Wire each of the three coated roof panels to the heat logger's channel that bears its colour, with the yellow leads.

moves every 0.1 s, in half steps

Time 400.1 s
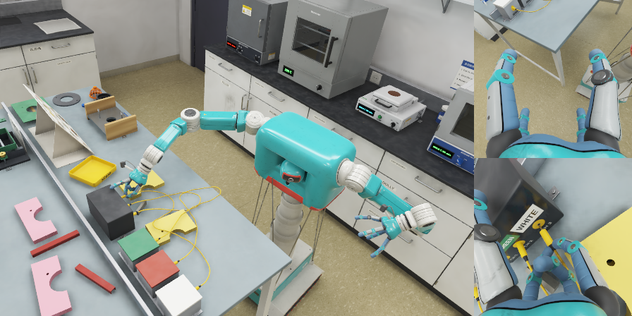C538 R402789544449573455555568548067t500402605i508500623m500483579r493500623e465743631 L643756471421562503471460587126t500573623i573500623m500427623r427500623e716774510

R498498501
R497498500
R498498497
R498496497
R499496498
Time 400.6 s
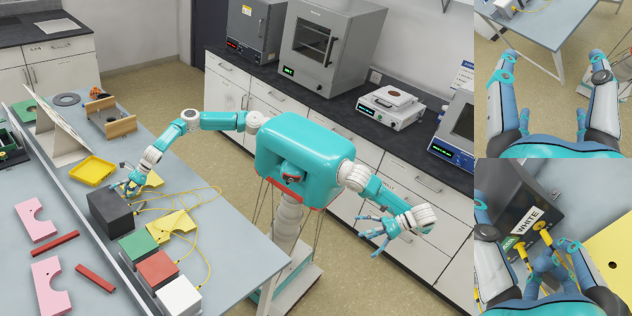C538 R401789543449573455555568548067t500402605i508500623m500483579r493500623e465744630 L643756471421562503471460587126t500573623i573500623m500427623r427500623e716774510

hold
hold
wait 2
R497498500
R496498498
R495498494
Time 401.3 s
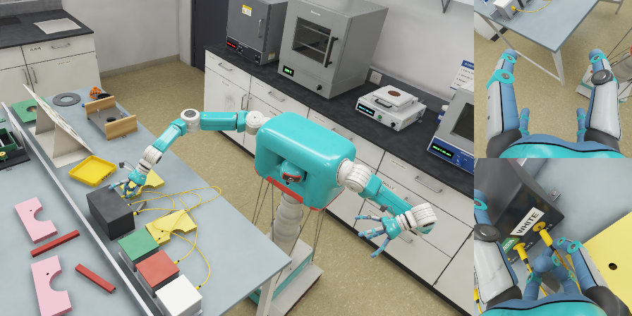C538 R401789543449573455555568549067t500402605i508500623m500483579r493500623e465744630 L643756471421562503471460587126t500573623i573500623m500427623r427500623e716774510

R494496492
R494496492
R494496492i496500498r504500498
R496498495i494500497r506500497
R496496495498500501500i491500495r508500495
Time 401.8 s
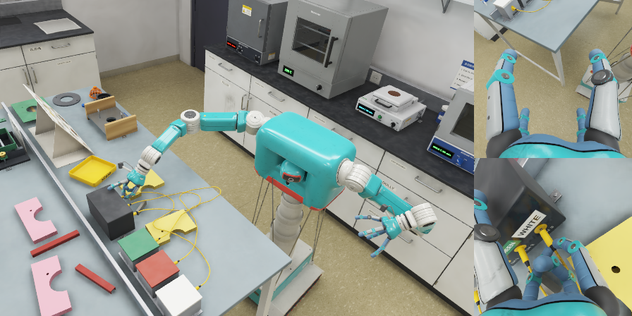C538 R400789542449573455555568549067t500402605i508500623m500483579r492500623e465744628 L643756471421562503471460587126t500573623i573500623m500427623r427500623e716774510

R496498495i489500494r510500494
Ri487500492r513500492
Ri485500491r515500491
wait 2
R496496495
R494498492
R493498491
